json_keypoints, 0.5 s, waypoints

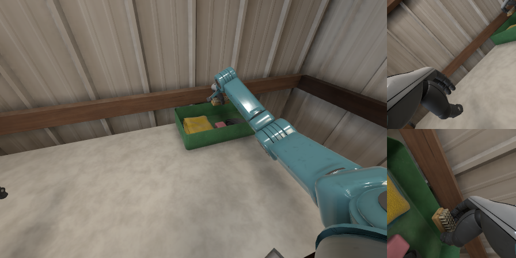R 690 -537 148, 6 -43 -90, 96 -23 18, 31, tips 15 22 124, 21 68 125, 4 68 125. L 522 243 176, 38 -14 -91, -86 31 -41, 37, tips 15 -21 124, 21 -73 125, 4 -73 125. Base. Head -32 38. Camera 168 -46 509, 67 -42 -62, -53 -85 0
{"right": {"points": [682.9, -484.9, 256.5, 666.1, -530.8, 144.0, 714.7, -542.4, 152.9], "thumb": [15.1, 22.3, 124.4], "index": [20.9, 67.8, 125.3], "middle": [4.1, 68.5, 125.4]}, "left": {"points": [475.4, 260.5, 285.7, 497.0, 252.2, 164.5, 546.1, 234.4, 188.0], "thumb": [14.6, -20.5, 124.1], "index": [21.0, -72.9, 125.3], "middle": [3.7, -72.8, 125.2]}, "base": [0.0, 0.0, 0.000], "head": [-0.558, 0.664]}

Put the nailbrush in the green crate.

{"right": {"points": [695.6, -507.5, 208.7, 686.3, -555.6, 97.6, 720.7, -563.9, 104.2], "thumb": [16.2, 40.7, 119.9], "index": [20.5, 55.8, 122.2], "middle": [4.2, 61.7, 123.3]}, "left": {"points": [475.5, 260.6, 285.6, 496.9, 252.3, 164.3, 546.3, 234.5, 188.0], "thumb": [14.7, -20.3, 124.1], "index": [21.0, -73.0, 125.2], "middle": [3.8, -72.9, 125.1]}, "base": [-0.1, -0.2, 0.000], "head": [-0.556, 0.664]}
